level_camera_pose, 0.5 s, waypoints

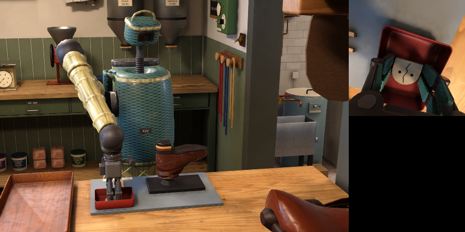R -219 735 1562, 0 100 0, 17 0 -98, 64. Camera 1629, 0 26 96, 100 0 0
R445684640500600500517500402064

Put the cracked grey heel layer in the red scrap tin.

R445665641500600500517500402077
